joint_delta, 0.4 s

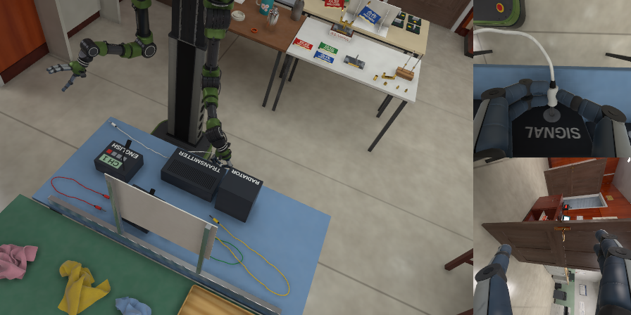R joints 25 -10 125 0 -80 0, 529 -429 288, 88 -41 -26, 23 -11 97, 126, tips 0 -75 146, 12 74 147, -12 74 147. L joints 31 1 86 -35 -66 -116, 423 487 30, 2 0 -100, 7 100 0, 9, tips 0 14 129, 12 -12 130, -12 -12 131. Torso joints 738. Base. Camera 1566 795 1631, -61 -12 -78, -39 91 16

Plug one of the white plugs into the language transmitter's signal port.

R500501499500500500500t500500500i500500500m500500500 L488521476496496512491t500493496i500507497m500505498 B500500500
